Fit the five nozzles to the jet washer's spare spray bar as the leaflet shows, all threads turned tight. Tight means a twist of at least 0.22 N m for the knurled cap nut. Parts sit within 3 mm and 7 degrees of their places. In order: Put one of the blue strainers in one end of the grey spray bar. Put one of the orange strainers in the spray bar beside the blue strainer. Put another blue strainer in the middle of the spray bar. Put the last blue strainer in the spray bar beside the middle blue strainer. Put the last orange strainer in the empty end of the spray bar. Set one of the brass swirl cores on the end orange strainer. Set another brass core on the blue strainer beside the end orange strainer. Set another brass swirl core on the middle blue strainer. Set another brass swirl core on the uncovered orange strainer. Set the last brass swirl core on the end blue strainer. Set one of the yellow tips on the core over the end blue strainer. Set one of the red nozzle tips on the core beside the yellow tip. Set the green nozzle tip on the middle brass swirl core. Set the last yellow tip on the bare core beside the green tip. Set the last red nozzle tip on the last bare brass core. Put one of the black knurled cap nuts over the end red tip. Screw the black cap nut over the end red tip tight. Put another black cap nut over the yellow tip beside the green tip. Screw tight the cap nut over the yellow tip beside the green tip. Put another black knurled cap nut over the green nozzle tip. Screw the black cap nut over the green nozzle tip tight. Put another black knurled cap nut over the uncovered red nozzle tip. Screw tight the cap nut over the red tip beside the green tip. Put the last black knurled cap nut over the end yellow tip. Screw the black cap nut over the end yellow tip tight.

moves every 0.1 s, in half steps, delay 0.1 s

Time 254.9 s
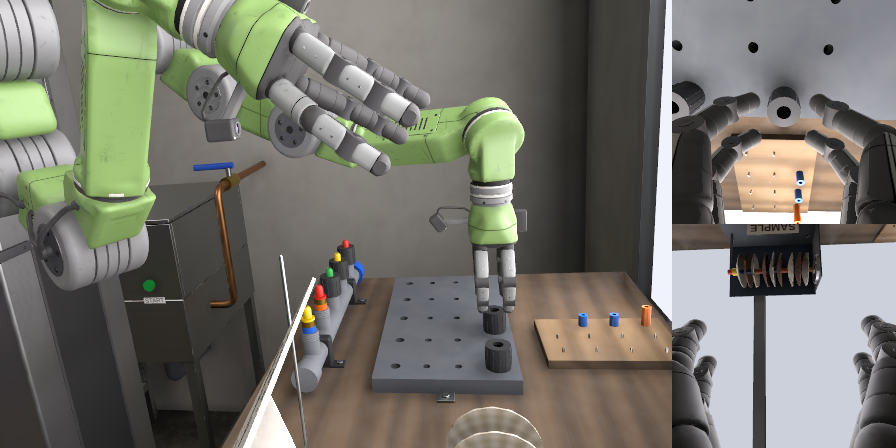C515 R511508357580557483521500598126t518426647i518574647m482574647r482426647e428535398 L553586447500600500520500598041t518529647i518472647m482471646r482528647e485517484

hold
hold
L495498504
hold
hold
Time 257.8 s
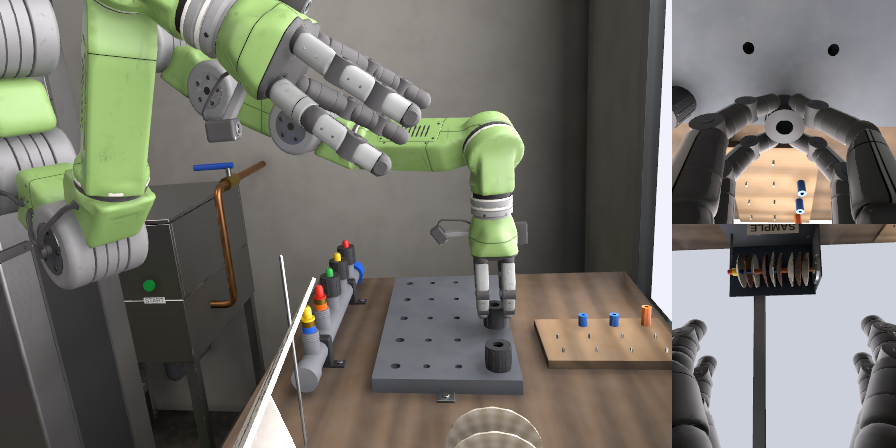C515 R511509357580557483521500598126t518426647i518574647m482574647r482426647e427535398 L553589447500600500519500598006t519511646i518489645m482489645r482512646e485517484

L476440505500468500500i500514494m500513494r500485493
L451436506500454500500t500492497i500513495m500512495r500486494
L424438508500444500500
L400446509501438502500t499493497i500512495m500511496r500487495
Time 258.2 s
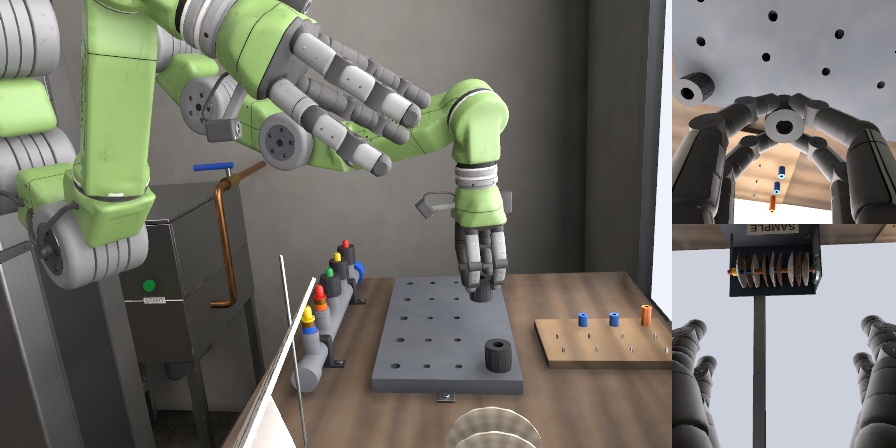C515 R511509357580557483521500598126t518426647i518574647m482574647r482426647e427535398 L544576448501600500489500599007t519511646i518489646m482489645r482512646e477526487

L388456510501436502500
L381468508501436502500t499494497i500511495m500510496r500488495
L377476509499438503500i500511496r500489496
L375482510500438504500i500510496m500510496
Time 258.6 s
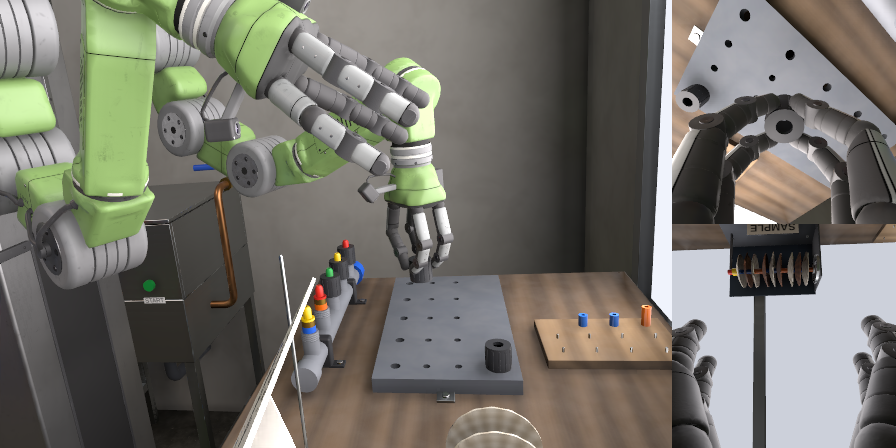C515 R511508357580557483521500598126t518426647i518574647m482574647r482426647e427535398 L519568449502600499446502584007t519512646i518488646m482488646r482512646e460534492

L377486509501436504500i500511496
L386492510501436504500r500488495
L400496509501438502500i500511495
L419500506501438502500
